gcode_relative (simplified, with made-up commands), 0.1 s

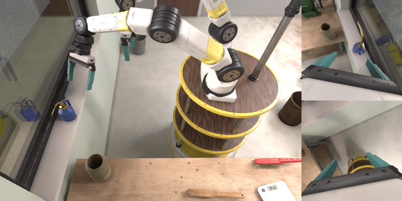R 577 76 350, 0 0 -100, 0 -100 0, 110. L 769 319 323, 18 46 -87, 93 -36 0, 110. Camera 336 904 986, 9 -62 -78, -99 -16 1

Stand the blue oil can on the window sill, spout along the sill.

T2 G91 G1 X1.1 Y0.7 Z0.1
